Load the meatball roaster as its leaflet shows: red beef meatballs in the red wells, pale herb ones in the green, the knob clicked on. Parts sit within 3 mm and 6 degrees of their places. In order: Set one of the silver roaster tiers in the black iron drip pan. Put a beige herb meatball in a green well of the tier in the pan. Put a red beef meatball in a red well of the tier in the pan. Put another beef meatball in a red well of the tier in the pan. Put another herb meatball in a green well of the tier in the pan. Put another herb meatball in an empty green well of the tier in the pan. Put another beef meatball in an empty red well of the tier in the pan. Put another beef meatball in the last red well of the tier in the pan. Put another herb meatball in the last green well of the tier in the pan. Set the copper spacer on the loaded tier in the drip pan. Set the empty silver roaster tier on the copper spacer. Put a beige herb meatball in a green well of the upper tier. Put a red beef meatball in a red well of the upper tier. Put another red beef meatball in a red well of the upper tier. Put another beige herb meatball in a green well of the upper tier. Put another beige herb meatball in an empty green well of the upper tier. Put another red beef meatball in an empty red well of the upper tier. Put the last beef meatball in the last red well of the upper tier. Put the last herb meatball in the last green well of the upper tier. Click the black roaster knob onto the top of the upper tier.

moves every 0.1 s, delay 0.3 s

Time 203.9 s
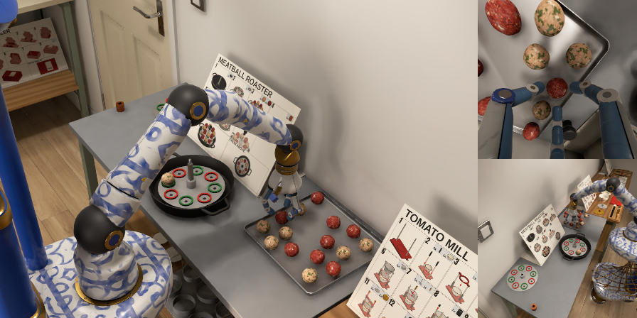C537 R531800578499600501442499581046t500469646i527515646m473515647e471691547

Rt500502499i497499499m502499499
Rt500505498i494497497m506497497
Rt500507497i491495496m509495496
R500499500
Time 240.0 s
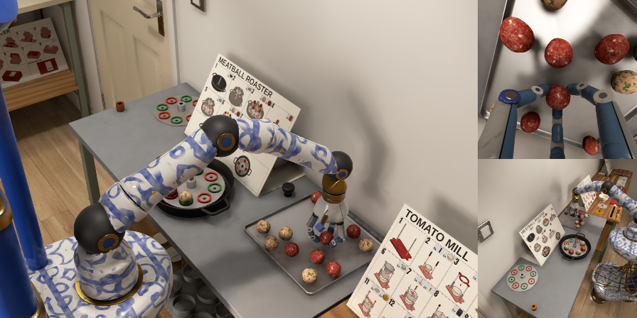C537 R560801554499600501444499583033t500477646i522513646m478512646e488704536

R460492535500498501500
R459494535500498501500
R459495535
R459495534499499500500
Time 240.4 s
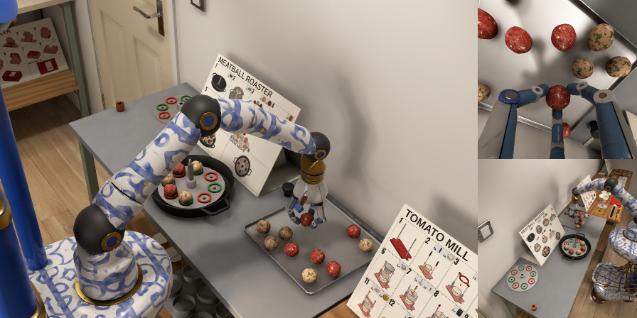C537 R545795566500600501443499582033t500477646i522513646m478512646e477694542

R459495535499498500500e474492515
R459495535e475493514
R459495534500499501500e476494512
R460495534500499501500e477496511
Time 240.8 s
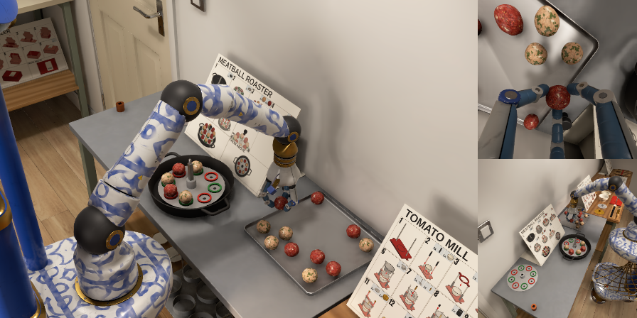C537 R530793579500600501441499581033t500477646i522513646m478512646e466688547

R460496535500498501500e477497511
R459495535
R459495534500499500500
R461495533500499500500
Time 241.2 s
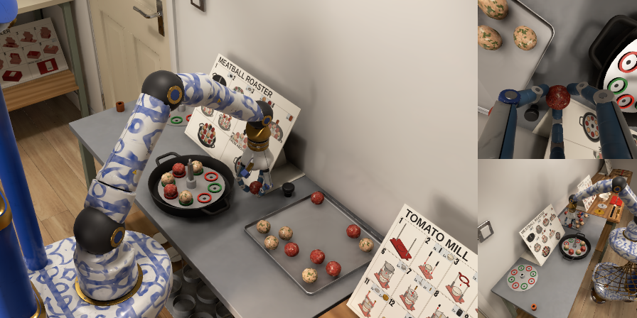C537 R510790595500600500439500580033t500477646i522513646m478512646e455685553

R464495531
R468496528500499500500
R472497523
R477497519501499501500
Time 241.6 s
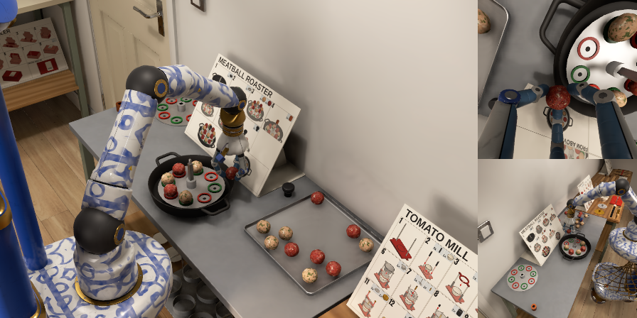C537 R493788610500600500438500578033t500477646i522513646m478512646e446684557

R484498514501499501500t500508497i488494495m512495495
R490499510
R495501505
R498502501
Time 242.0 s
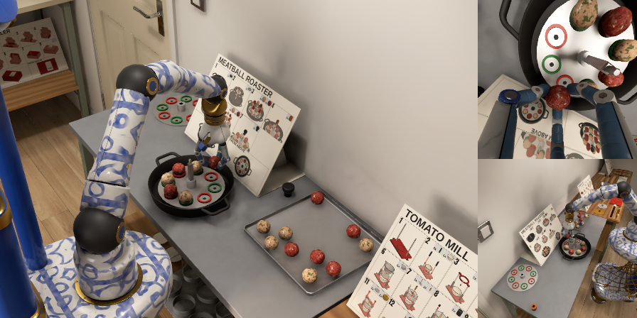C537 R481787620499600500437499578033t500477646i522513646m478512646e441686560

R500502500
R500502500
R500502500
hold
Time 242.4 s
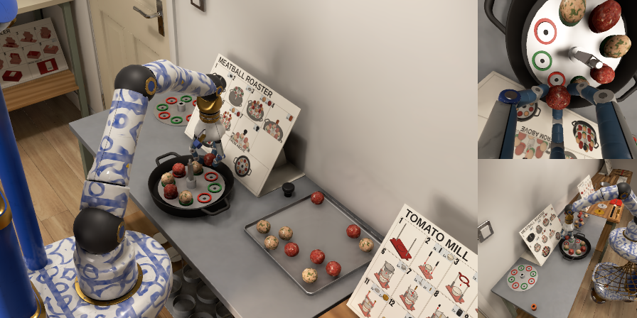C537 R478787623499600501437499577033t500477646i522513646m478513646e440686561

hold
hold
hold
R501511500e498506505
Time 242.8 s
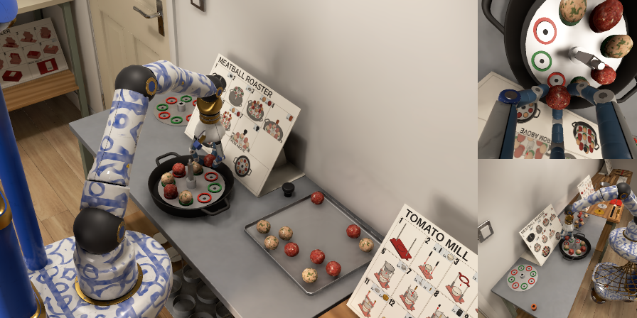C537 R478788623499600501437499577033t500477646i522513646m478513646e440687561

R501522500
R501526500
R501522500t500506498i491495496m509496496
R500516499t500502499i497498499m503498499
R500509500t500499500i501500500m499500500
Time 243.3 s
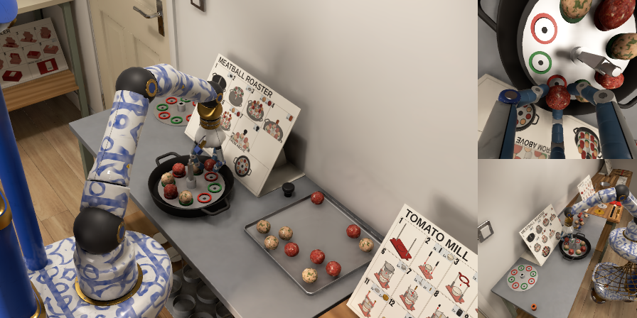C537 R478794623499600501437499577033t500477646i522513646m478513646e440689563

Rt500499500i501501500m499501500
Rt500498500i501501500m499501500
Rt500498500i502501500m498501500
Rt500497500i503502500m497502500
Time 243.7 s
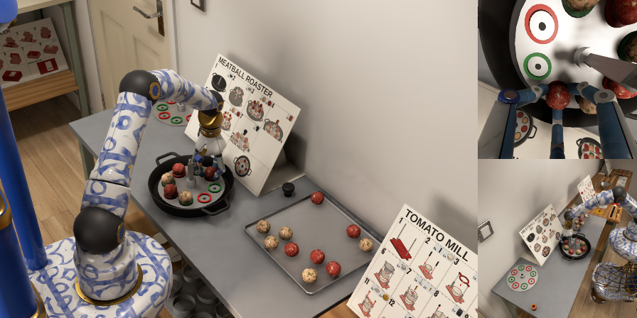C537 R478800623499600501437499577036t500475646i523513646m477513646e441692565

Rt500497500i502501500m498501500
R500498500t500497500
R500488500m499500500
R502477497t500498500
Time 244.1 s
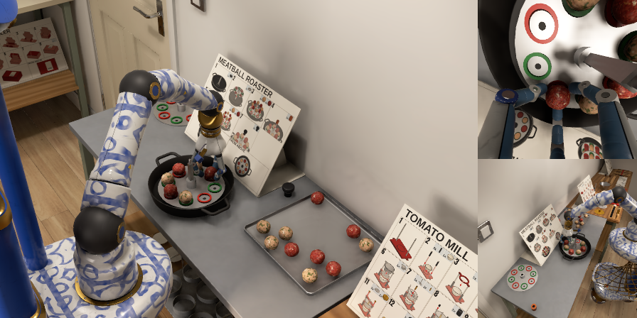C537 R478800623499600501437499577042t500472646i526515646m475515646e441692565

R512474483
R523478469
R531487459
R533495455e512486481
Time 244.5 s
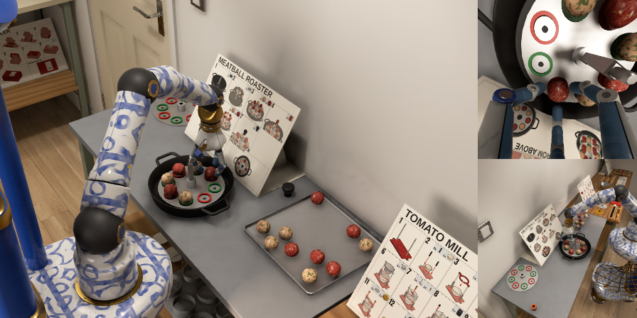C537 R479794622499600501437499577045t500470646i526515646m474515646e441690564

R534500453
R534502453499499500500
R535504453
R534504454
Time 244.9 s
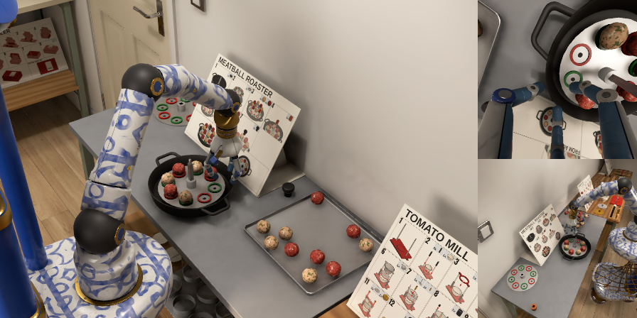C537 R490789607499600501437498577045t500469646i526515646m473515646e445682555

R534504454500500500500
R534503454e518499485
R534503454e518501486
R534504454e520502485
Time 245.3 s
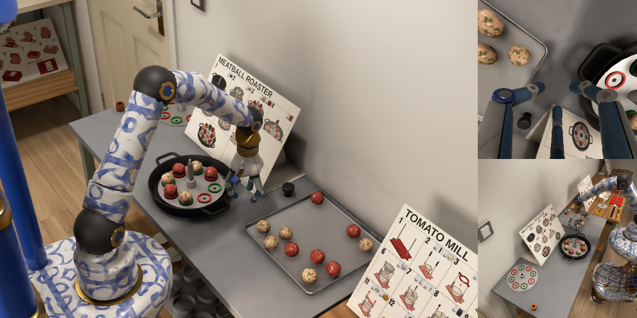C537 R505791587499600501436499577045t500469646i526515646m473515646e453679548

R535504453e522503484
R534504454e522505484
R531503458e520506485
R526503464e518505487
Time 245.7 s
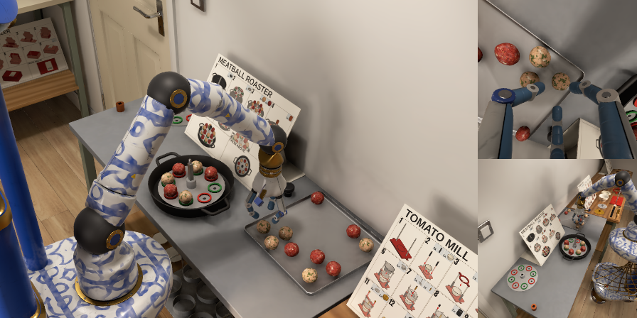C537 R522793565499600501436499577045t500469646i526515646m473515646e462679541

R518501476e512504491
R510501486e506502495
R504500494
R502500498
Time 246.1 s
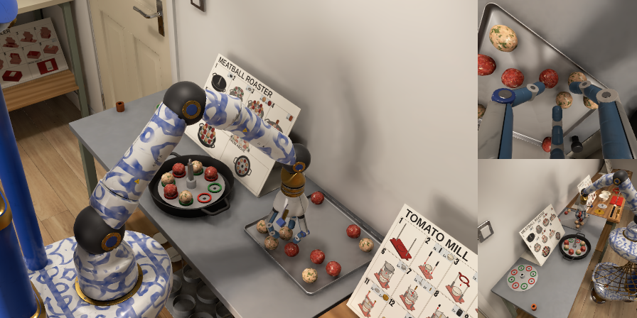C537 R534794549499600501436499577045t500469646i526515646m473515646e471682535

hold
hold
hold
R500508499
R500517499
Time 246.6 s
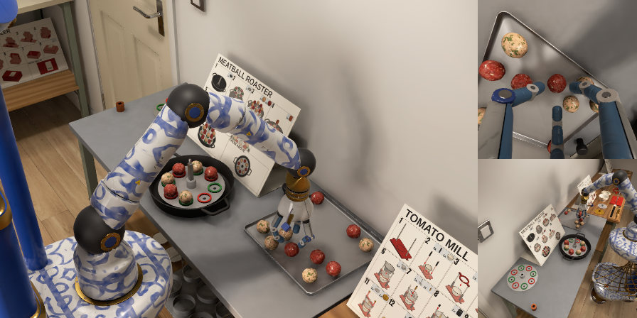C537 R536794546499600500436499577045t500469646i526515646m473515646e473683533

R500522499
R500521499t500502500i498499500m502499500
R500515499t500504500i496498500m504498500
R500509500
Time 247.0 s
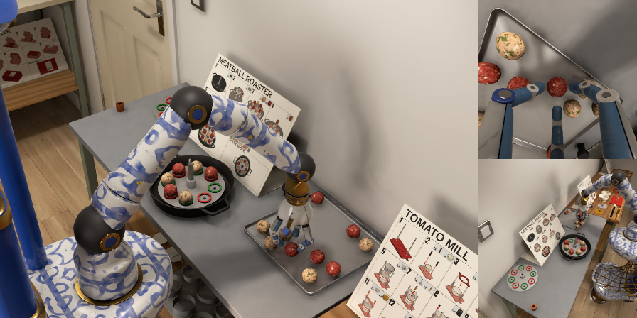C537 R536798546499600500436499577045t500469646i526515646m473515646e474684534

R500504500t500504500i496498500m504498500
Rt500504500i496498500m504498500
Rt500504500i501500500m499500500
Rt500501500i497498499m503498499
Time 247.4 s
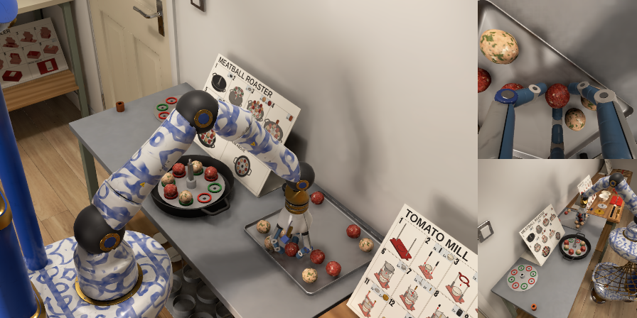C537 R536804546499600500436499577039t500472646i523513646m476514646e477687534

R499499500t500505498i491495496m509495496
R499490501t500508496i486492494m514492494
R497479502
R489470509i488494495m512494495
R478467518t500508497
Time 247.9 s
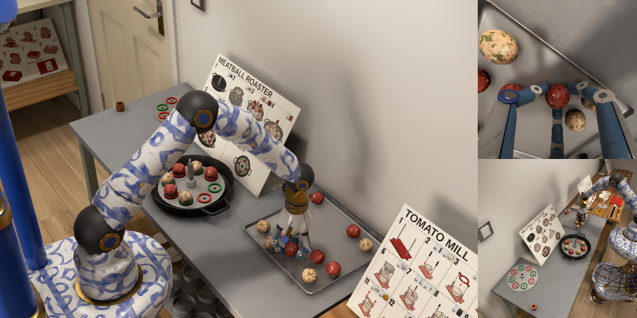C537 R536805546499600500436499577035t500474647i522513646m478513646e477687534

R470473526500505500500e469481507
R465482529500510501500e469485511
R462490532500513501500
R461494533499514501500
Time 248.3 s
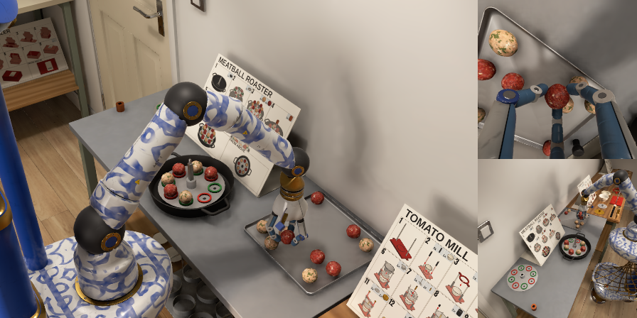C537 R532794550500600501436499577034t500475646i521512646m478512646e470680534

R459496534499513501500
R459498535500512500500
R458499535500511500500
R459499535500511501500
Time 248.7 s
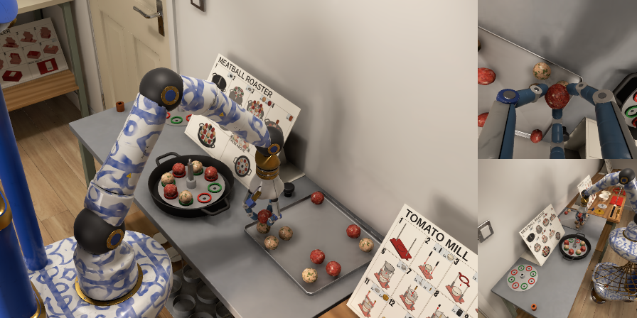C537 R516788563500600501450499587034t500475646i521512646m478512646e457675538

R459498535500511501500e475499513
R460498534500510501500
R463499531500509500500
R468499527500509500500
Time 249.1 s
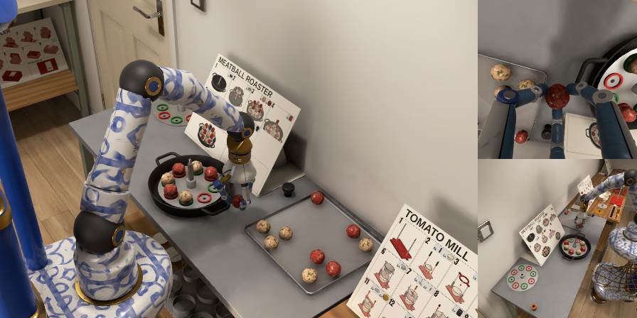C537 R498787577500600501466499594034t500475646i521512646m478512646e446673542

R473499523500507500500
R477499519500506501500
R484499514500504501500
R489500509500503500500
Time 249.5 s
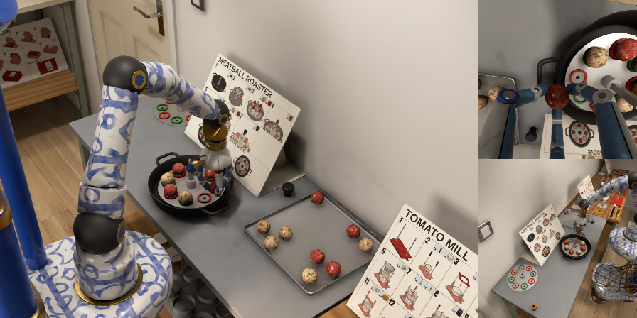C537 R484787589500600501478499598034t500475646i521512646m478512646e437673546

R494501505
R498502502
R500503500
hold
